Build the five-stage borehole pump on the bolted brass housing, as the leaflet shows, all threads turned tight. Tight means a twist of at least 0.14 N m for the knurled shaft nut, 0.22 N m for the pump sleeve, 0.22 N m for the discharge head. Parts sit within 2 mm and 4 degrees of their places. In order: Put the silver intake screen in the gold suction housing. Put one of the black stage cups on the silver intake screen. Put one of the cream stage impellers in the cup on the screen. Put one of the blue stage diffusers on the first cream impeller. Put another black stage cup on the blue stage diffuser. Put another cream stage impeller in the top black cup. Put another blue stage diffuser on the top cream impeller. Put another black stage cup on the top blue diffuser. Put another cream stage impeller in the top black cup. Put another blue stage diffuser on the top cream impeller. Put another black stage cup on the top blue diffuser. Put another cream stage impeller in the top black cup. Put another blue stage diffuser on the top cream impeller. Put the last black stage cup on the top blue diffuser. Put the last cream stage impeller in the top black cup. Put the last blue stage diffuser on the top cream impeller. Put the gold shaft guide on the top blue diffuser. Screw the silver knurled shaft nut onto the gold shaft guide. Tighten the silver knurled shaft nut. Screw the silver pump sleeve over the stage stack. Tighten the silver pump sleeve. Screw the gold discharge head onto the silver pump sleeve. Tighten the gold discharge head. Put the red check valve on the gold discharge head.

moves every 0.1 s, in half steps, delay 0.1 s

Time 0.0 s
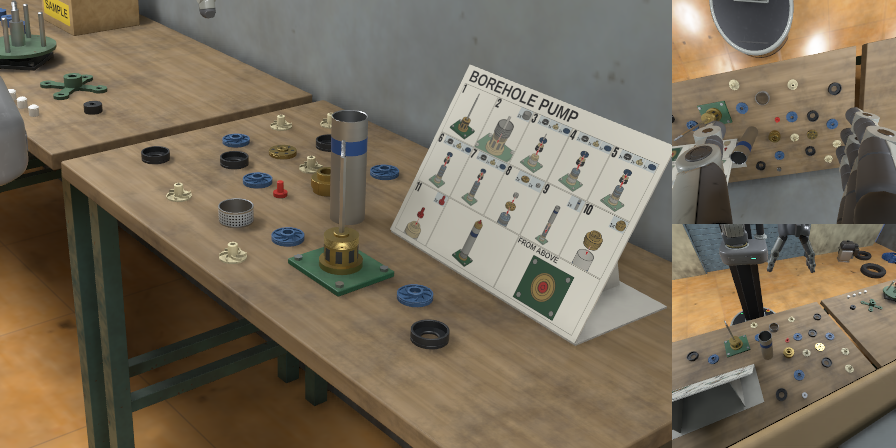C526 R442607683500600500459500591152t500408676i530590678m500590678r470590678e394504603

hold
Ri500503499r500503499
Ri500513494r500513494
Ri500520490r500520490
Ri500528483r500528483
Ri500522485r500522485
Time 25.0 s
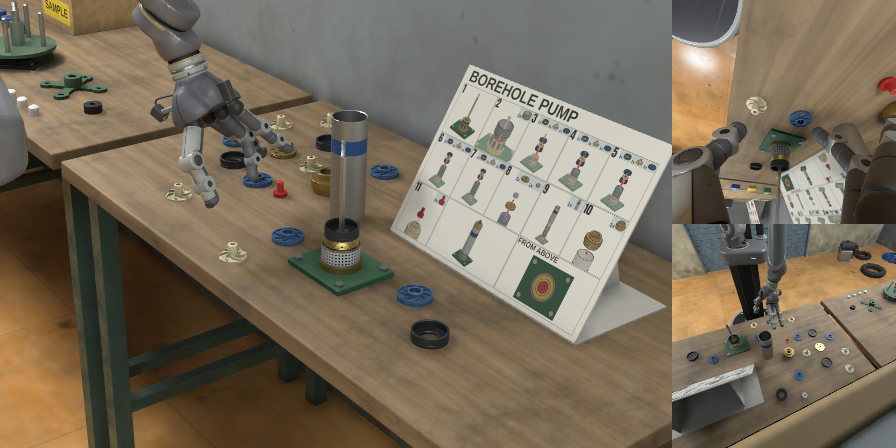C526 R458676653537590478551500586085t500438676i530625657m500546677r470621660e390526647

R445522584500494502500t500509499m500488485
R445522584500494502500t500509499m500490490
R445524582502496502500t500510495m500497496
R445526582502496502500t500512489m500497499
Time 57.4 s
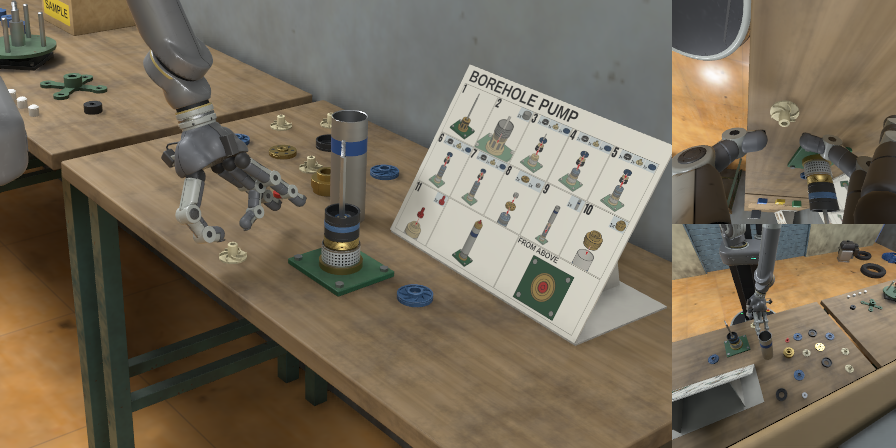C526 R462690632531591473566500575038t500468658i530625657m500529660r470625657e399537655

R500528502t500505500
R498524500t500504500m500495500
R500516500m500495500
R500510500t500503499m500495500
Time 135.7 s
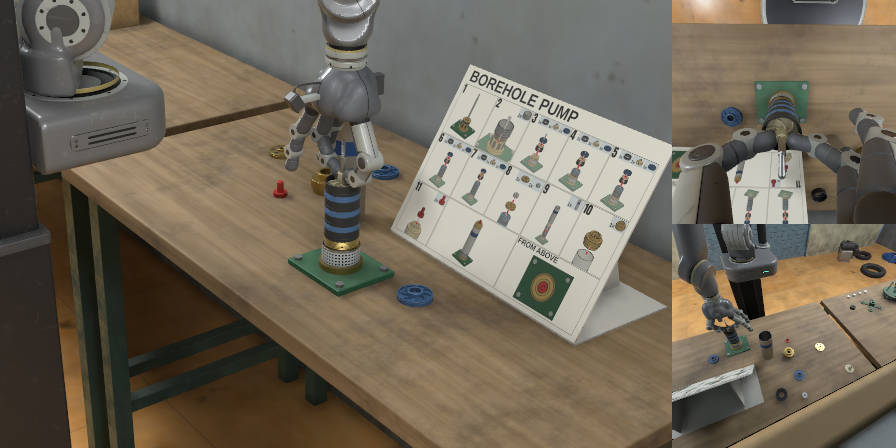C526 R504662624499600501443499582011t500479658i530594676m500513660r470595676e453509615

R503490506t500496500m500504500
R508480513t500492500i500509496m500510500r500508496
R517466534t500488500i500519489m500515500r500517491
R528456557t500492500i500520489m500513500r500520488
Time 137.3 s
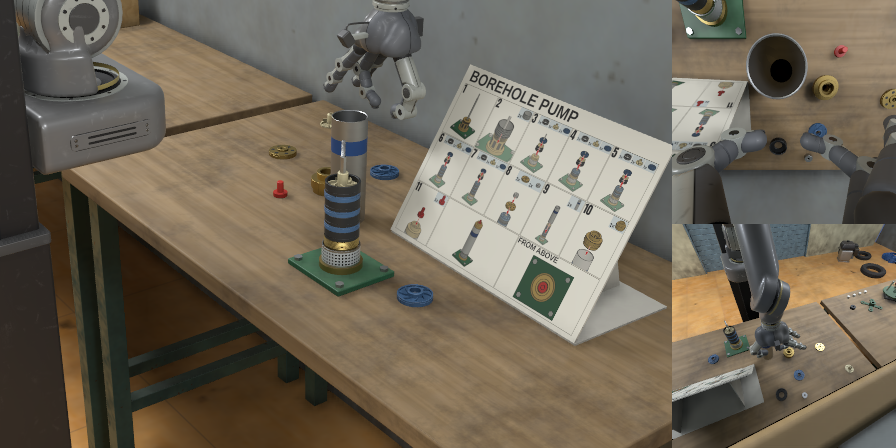C526 R522659687499600499444500583040t500467658i530624657m500530660r470625657e463521644

R496570577502502498500
R498574575
R504576574
R510576571
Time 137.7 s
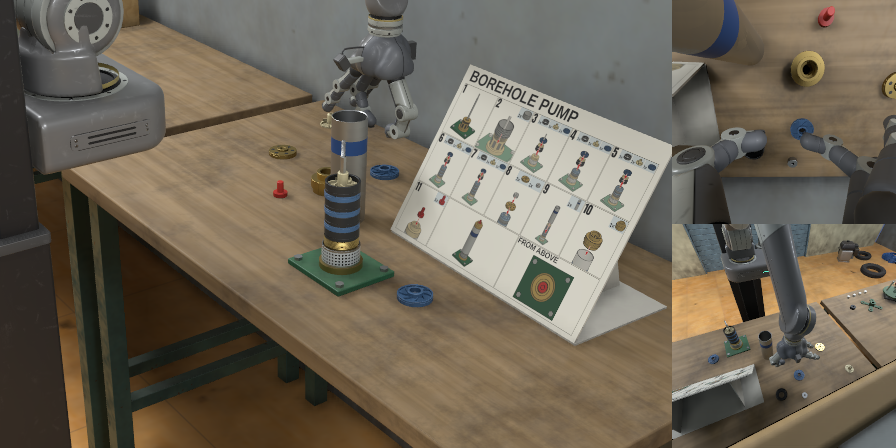C526 R521675705499600499444500583040t500467658i530624657m500530660r470625657e469534657

R514570559
R516560546
R516544528
R510528511
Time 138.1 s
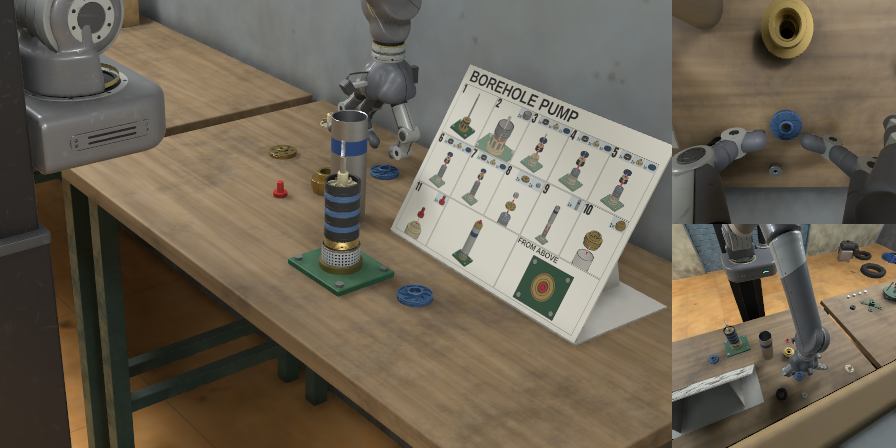C526 R524689717499600499444500583040t500467658i530624657m500530660r470625657e474550667

R504512501
hold
R500500500
hold
hold
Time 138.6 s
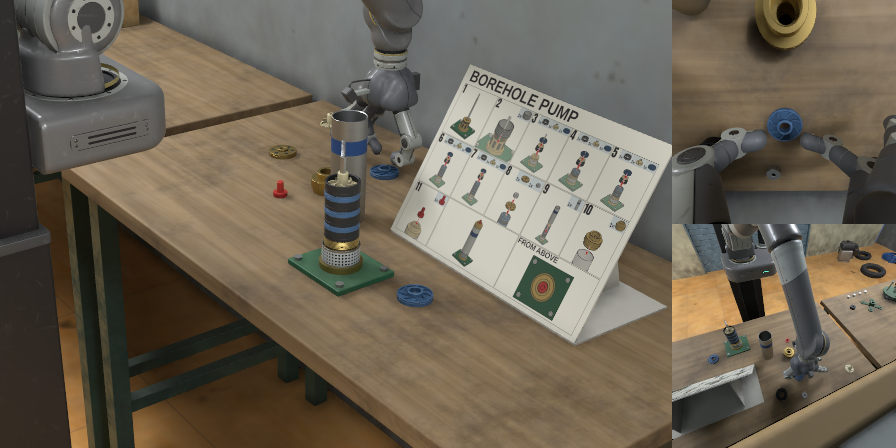C526 R525692718500600500444500583040t500467658i530624657m500530660r470625657e475554669

R498510500t500505500m500496500
R498520500t500506500m500495500
R498524502m500495500
R498520502t500504500m500495500
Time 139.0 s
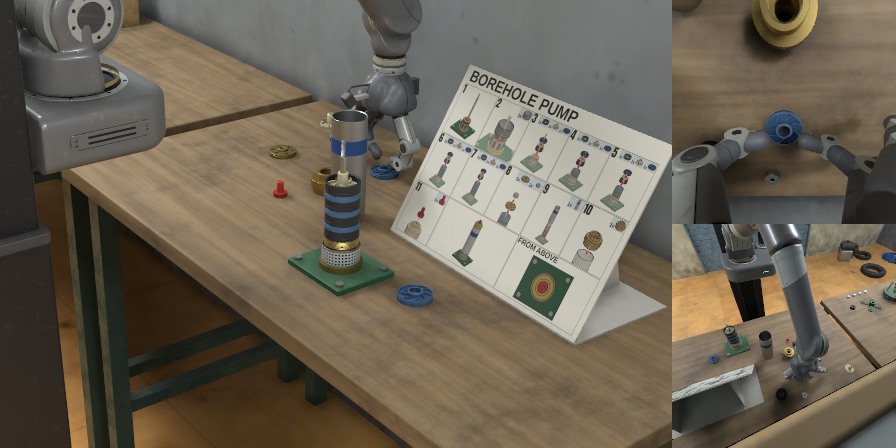C526 R524695718500600500444500583033t500471658i530624657m500527660r470625657e475555669

R498514500m500495500
R500508500t500503500m500495500
Rt500503500m500495500
Rt500504500m500495500
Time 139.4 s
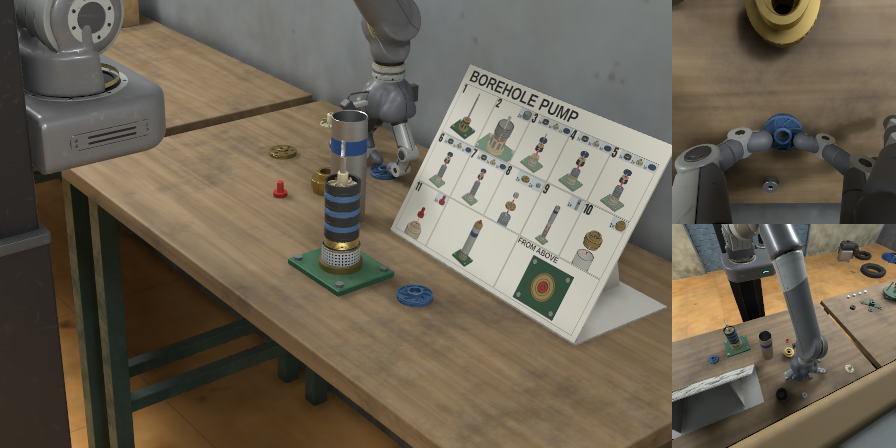C526 R524698719500600500444500583024t500474658i530624657m500521660r470625657e476557670

Rt500504500m500495500
Rt500504500m500495500
Rt500504500m500495500
Rt500500499m500499499
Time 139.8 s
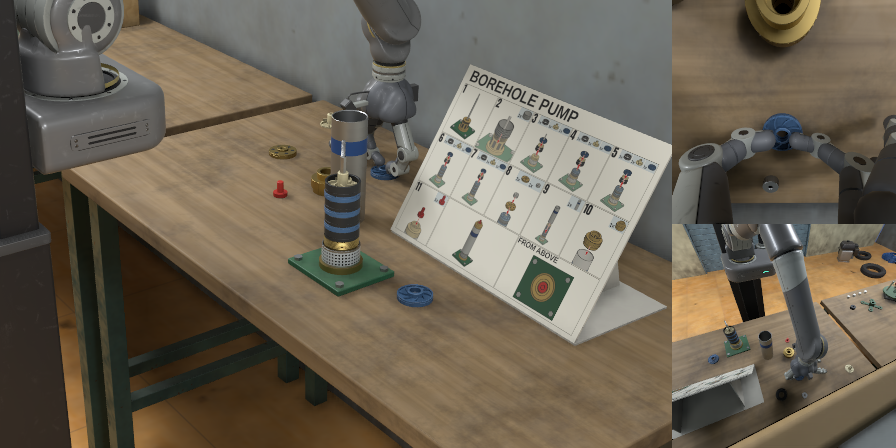C526 R524698719500600500444500583016t500477659i530624657m500517661r470625657e476557670

Rt500502497i500498502m500496497r500498502
Rt500503497i500494505m500494496r500493506
Ri500493506r500491508
R500488498t500504498i500492506m500494497r500491507
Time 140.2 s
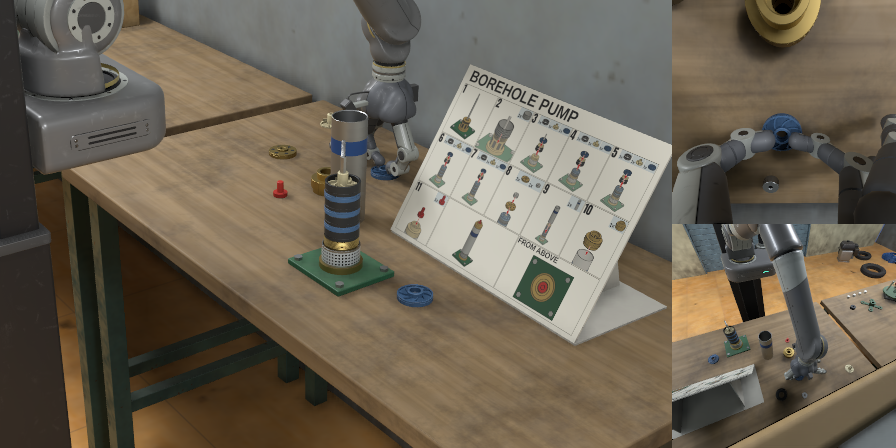C526 R524698719500600500444500583016t500477658i530621660m500516660r470621660e476557670

R499472496i500492506r500492506
R500448486i500492506r500493505
R499430476i500492505r500497502e481442476
R501416462i500492505e477430465
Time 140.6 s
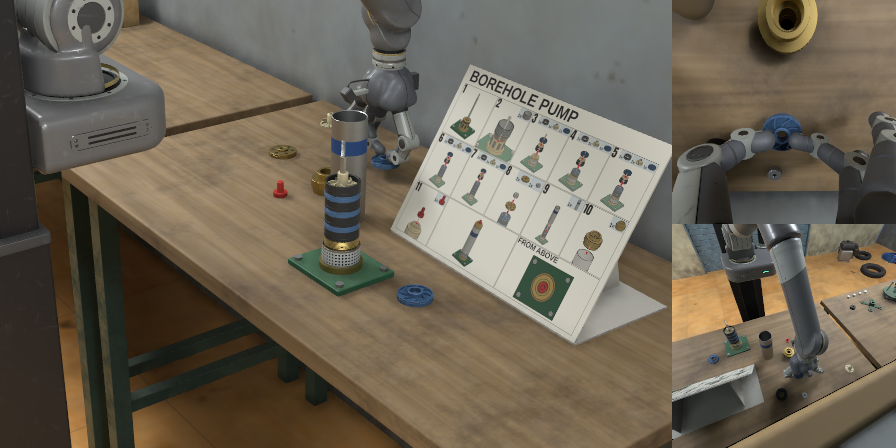C526 R524689716500600500444500583016t500477658i530612667m500516660r470608670e475552668

R499412452500500500500i500492505r500501499e478428457
R500414441i500492505e477430451
R499418437i500492504e475434449
R499420436i500492504
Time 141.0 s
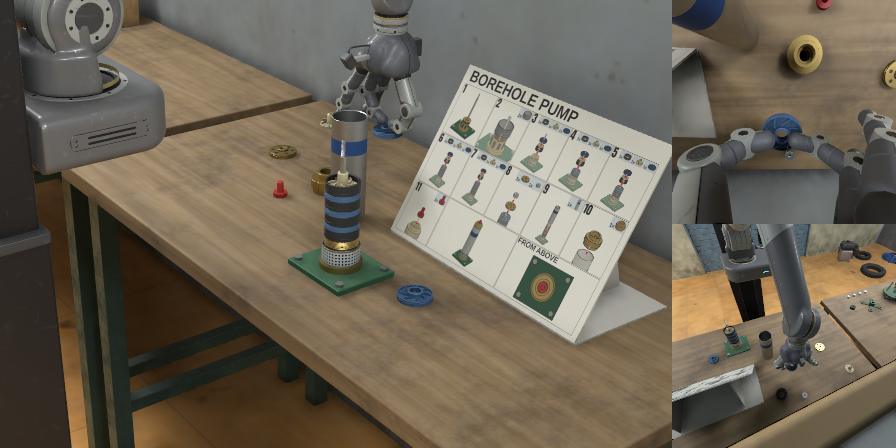C526 R524670705501600501444500583016t500477658i530602673m500516660r470603673e469536658

R497422432
R492426426
R490430425
R485436421
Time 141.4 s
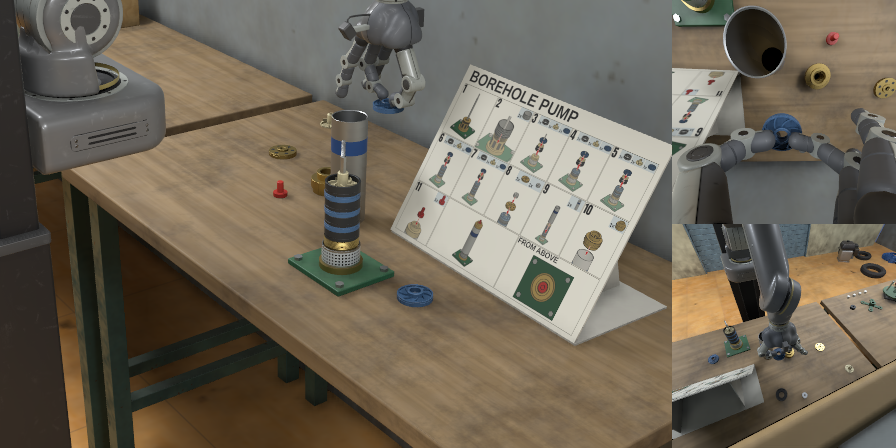C526 R523653690501600501444500583016t500477658i530596676m500516660r470603674e462522646

R482442416
R478452412
R473460409
R471470405
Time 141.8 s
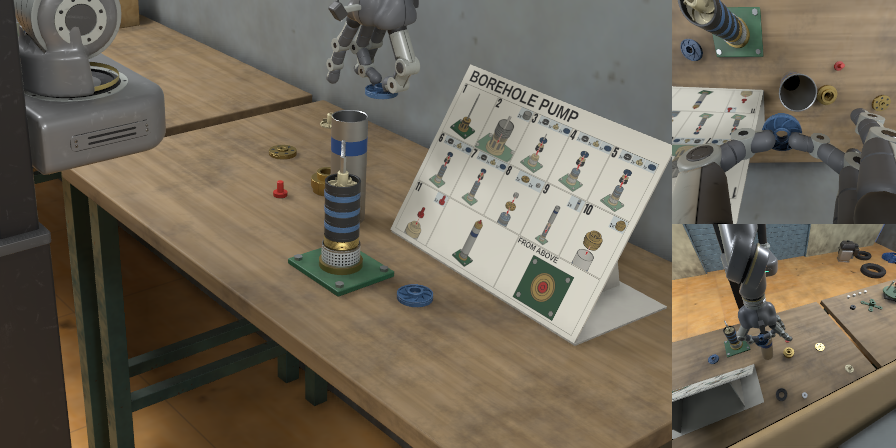C526 R518641671501600501444500583016t500477658i530596676m500516660r470603674e453512633

R471478403
R471486403
R470492401
R470498401
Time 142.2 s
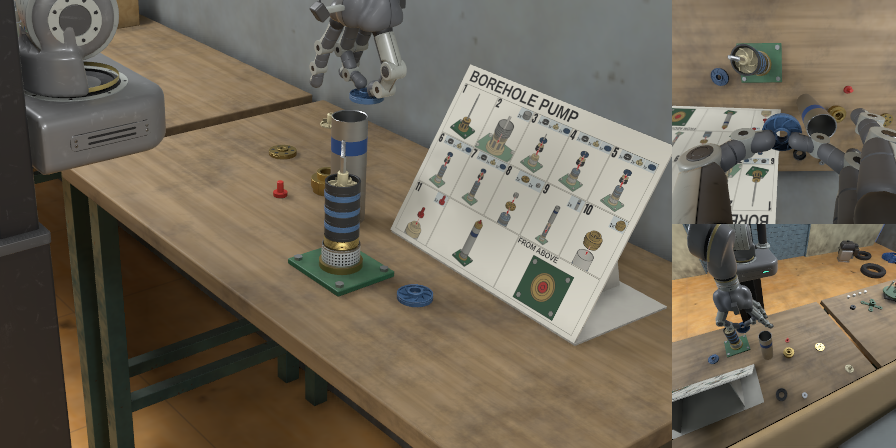C526 R512637650501600501444500583016t500477658i530596676m500516660r470603674e442505622

R471504403
R474508415
R480508430
R485508452
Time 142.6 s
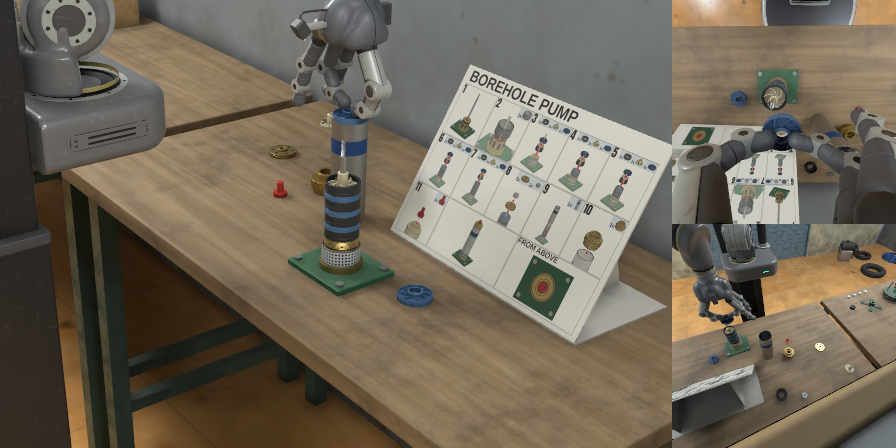C526 R506638629500600501444500583016t500477658i530596676m500516660r470603674e435502615

R492508471
R498504486
hold
hold
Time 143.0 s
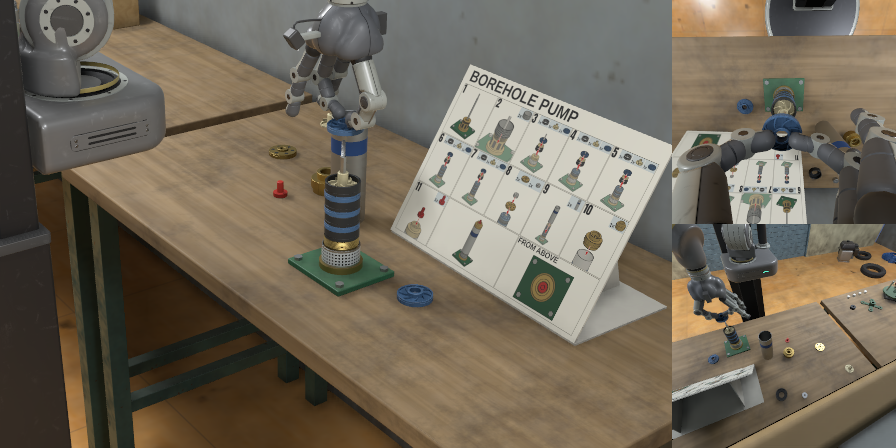C526 R504639624500600500444500583016t500477658i530596676m500516660r470603674e433502614

hold
hold
R498508502
R498520502
R498536502
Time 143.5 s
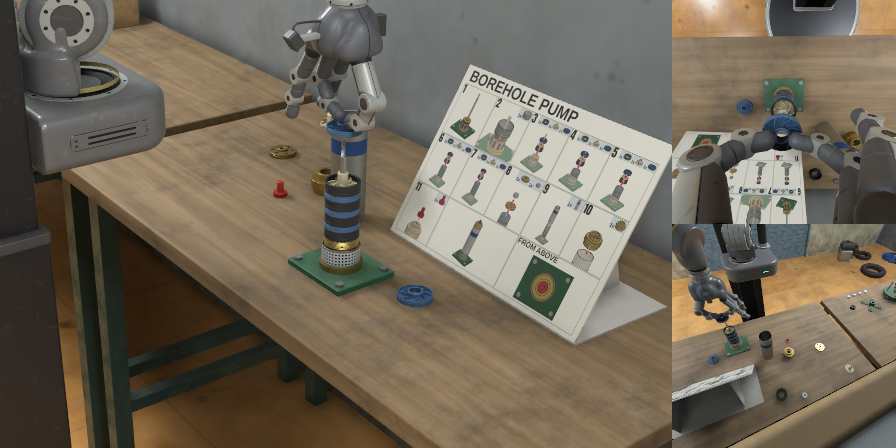C526 R504640624500600500444500583016t500477658i530596676m500516660r470603674e434502614

R500550502
R500556500
R500554500
R500544500
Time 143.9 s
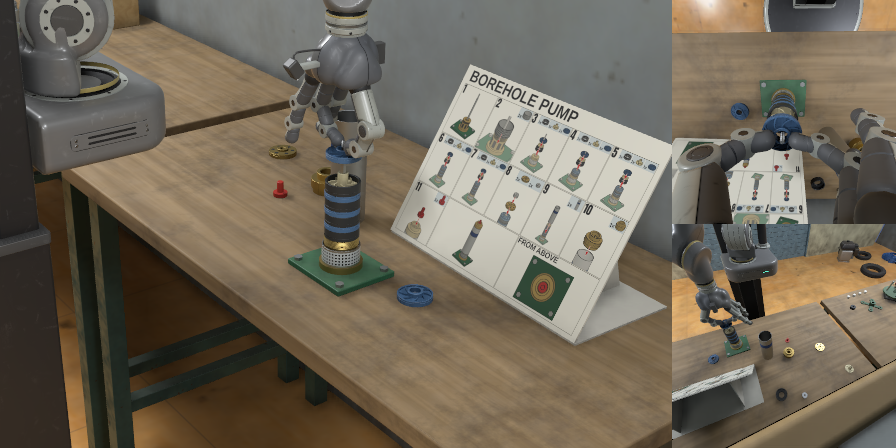C526 R504652624500600500444500583016t500477658i530596676m500516660r470603674e442504616

R498532500
R498524500
R500518500
R500510500
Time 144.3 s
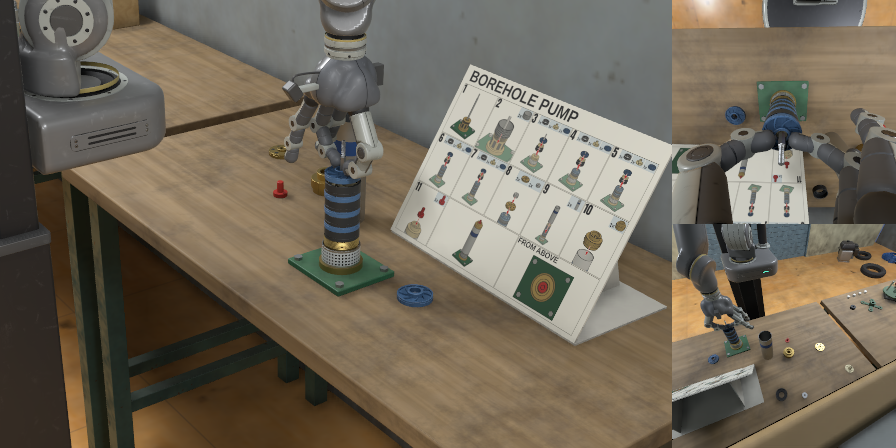C526 R504659624500600500444500583016t500477658i530596676m500516660r470603674e449507617

hold
hold
hold
hold
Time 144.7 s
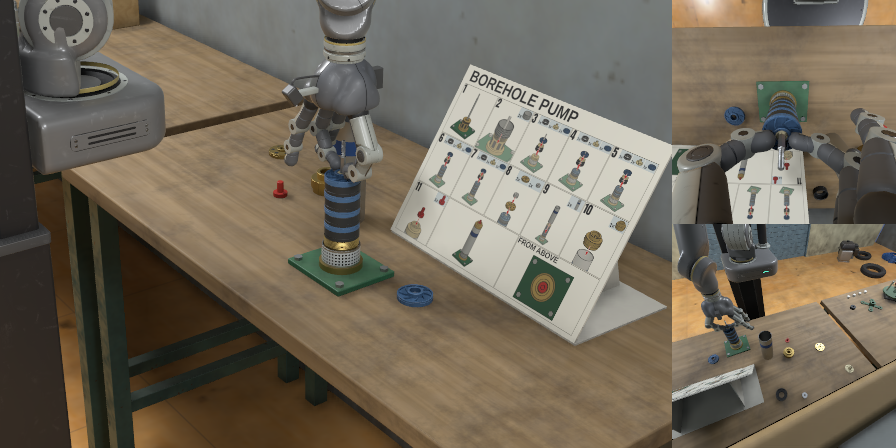C526 R504660624500600500444500583016t500477658i530596676m500516660r470603674e450508617

Rt500502499m500497499r500503498
R500498500t500500501m500499500r500501500
R502496500t500498500m500502500
R502494500t500497500m500503500
R500488500t500495500i500502499m500506500r500502499
R498478500t500498500i500515492m500506500r500511492
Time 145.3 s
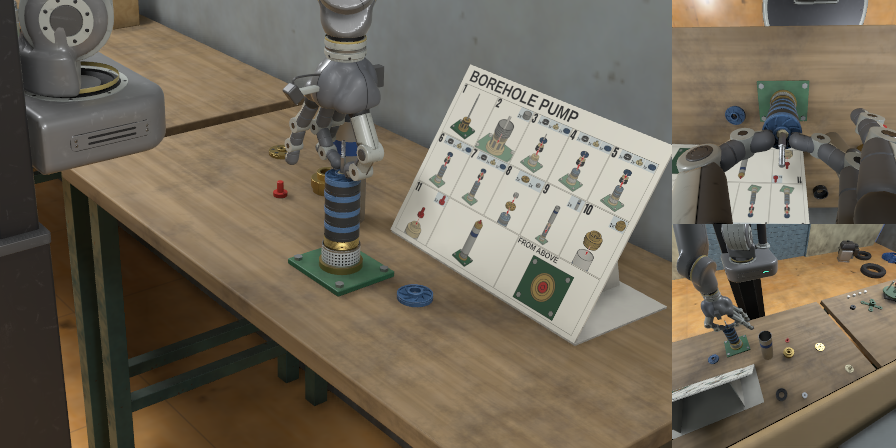C526 R504659624500600500444500583018t500476658i530596676m500517660r470603673e450507617

R500470500i500520489m500505500r500516489
R500472498i500519488r500512491
R500484500i500514490r500509493
Ri500510492r500505496
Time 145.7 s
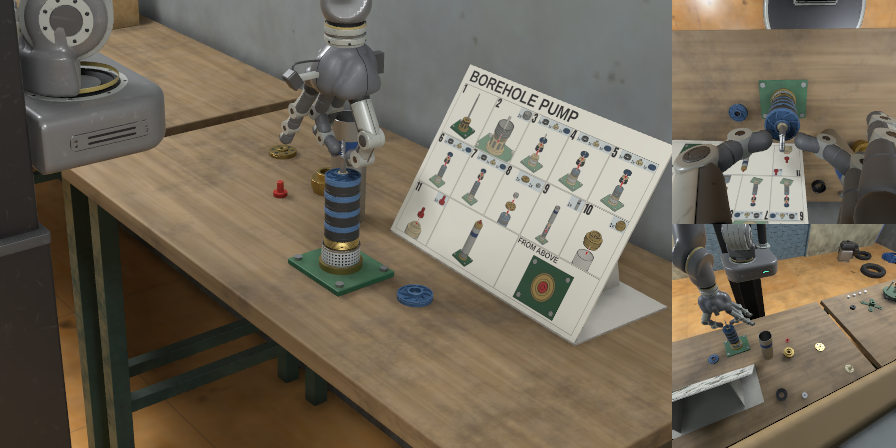C526 R504653624500600500444500583026t500474658i530614666m500523660r470614666e444505616

R500500500i500507494r500505496
hold
Rr500505496
Rt500493507i500503497m500508507r500505495
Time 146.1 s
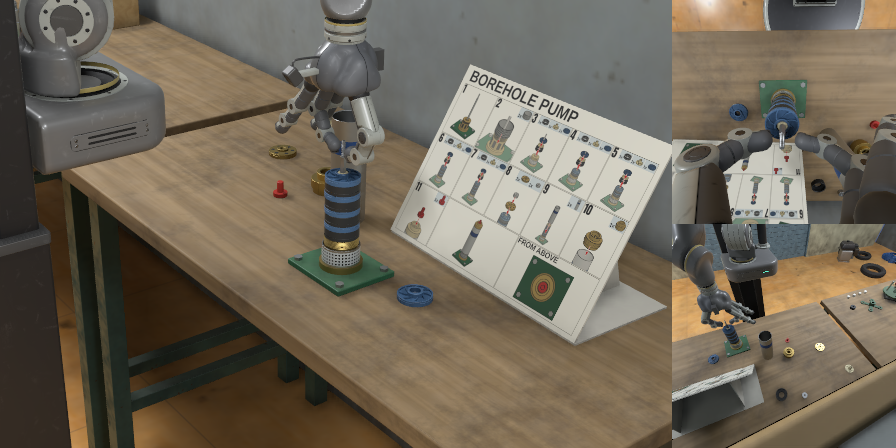C526 R504653624500600500444500583027t500474658i530622659m500524660r470618663e444505616

Rt500475518m500528518r500505495
Rt500451520i500504496m500552519r500505496
Rt500445512m500557510
Ri500504496
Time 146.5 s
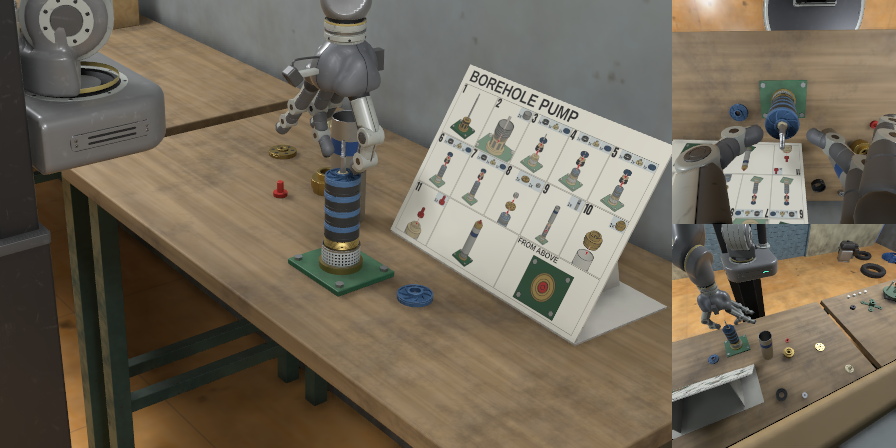C526 R504653624500600500444500583075t500452675i530622660m500550678r470619662e444505616

Rt500476496m500519497r500505496
Rt500489496
Rt500494498r500502498
R500498502t500502499i500503497m500496499
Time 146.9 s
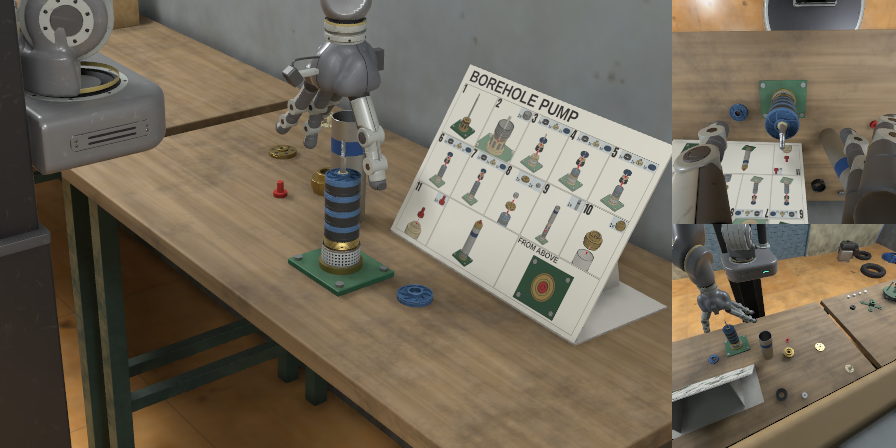C526 R504653624500600500444500583152t500410677i530622660m500590679r470624658e444505616

R501488506t500511500m500488500
R502476514500498500500
R507466535502494500500t500510499m500489499
R512460561502492498500t500508499m500489499
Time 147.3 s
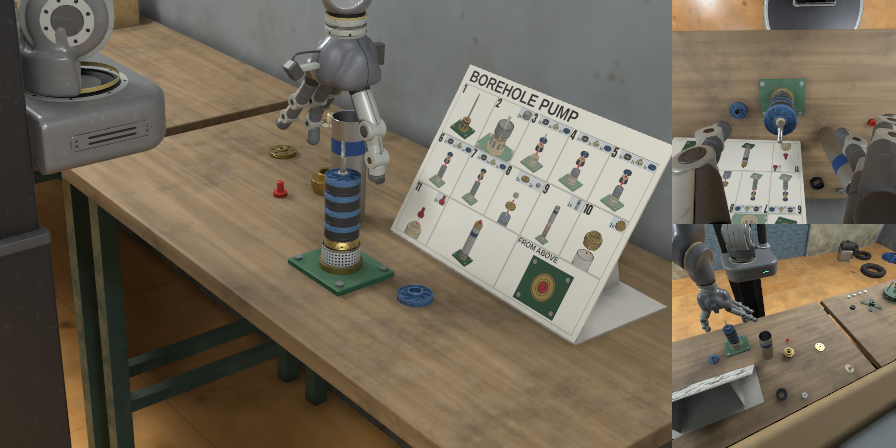C526 R504650626500600500444500583139t500418677i530621660m500580679r470625657e442504616

R519464582502492498500t500507500m500489500
R521472594502492498500t500506500m500488500
R524482598502494500500t500507500m500487500
R524490600502494500500t500507500m500488500
